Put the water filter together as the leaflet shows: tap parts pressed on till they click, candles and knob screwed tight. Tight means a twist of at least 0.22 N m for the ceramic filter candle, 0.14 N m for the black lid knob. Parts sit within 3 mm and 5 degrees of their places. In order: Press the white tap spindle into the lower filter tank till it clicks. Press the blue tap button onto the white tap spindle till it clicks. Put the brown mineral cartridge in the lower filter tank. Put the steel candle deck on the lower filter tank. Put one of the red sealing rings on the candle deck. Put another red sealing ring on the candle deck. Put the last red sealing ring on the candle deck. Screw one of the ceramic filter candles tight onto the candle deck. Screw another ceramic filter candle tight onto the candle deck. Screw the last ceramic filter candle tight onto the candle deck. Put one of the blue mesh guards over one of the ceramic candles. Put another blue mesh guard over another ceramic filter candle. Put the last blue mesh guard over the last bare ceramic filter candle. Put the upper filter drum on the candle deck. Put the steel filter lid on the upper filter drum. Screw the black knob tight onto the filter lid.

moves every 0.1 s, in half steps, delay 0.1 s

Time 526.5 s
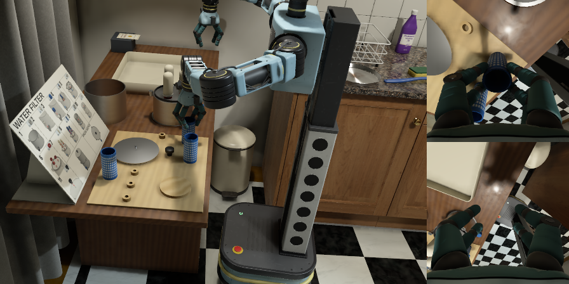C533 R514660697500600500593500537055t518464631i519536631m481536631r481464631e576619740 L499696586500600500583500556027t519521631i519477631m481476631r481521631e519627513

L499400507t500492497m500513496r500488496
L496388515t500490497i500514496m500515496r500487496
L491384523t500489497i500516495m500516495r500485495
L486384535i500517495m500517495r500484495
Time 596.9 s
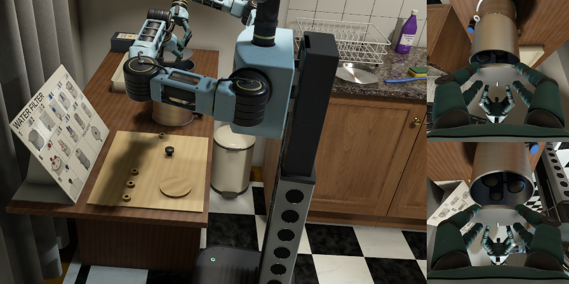C533 R482644647492576435599500487056t519464631i519536631m481536631r481464631e559619665 L477645613508577564401500512056t519536631i519464631m481464631r481536631e470618502

L507510516i500504501
Ri500493500
R502500494
Ri500492500 Lt499497499i500505500
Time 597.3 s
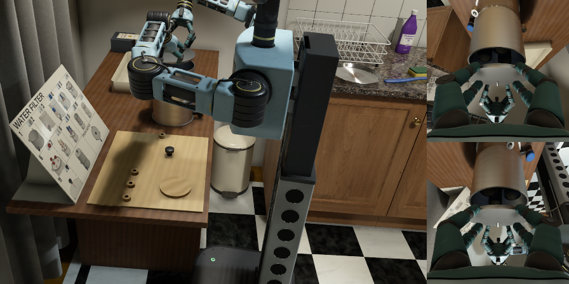C533 R484647651489576436598500483056t519464631i519536631m481536631r481464631e562623664 L478647617511576564401500517056t519536631i519464631m481464631r481536631e471619506

hold
Rt499503500
Li500505499
Rt499504500
Lt500497500
hold
R502504491i500493499 L504504501
R504516493 L507516501t500497501
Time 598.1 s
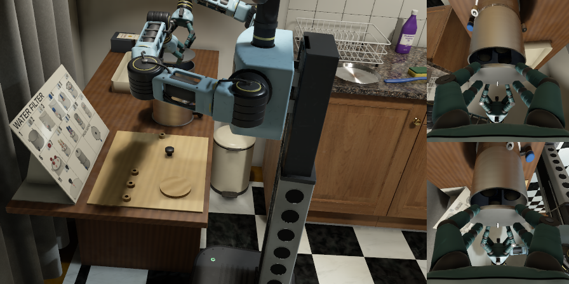C533 R484647651489576436599500483056t518464631i519536631m481536631r481464631e562623664 L478647617511576564401500517056t518536631i519464631m481464631r481536631e471619506

R504528493 L507528501
R506534492 L510534501
R506534492i500494499 L507534501
R505530491 L507530501
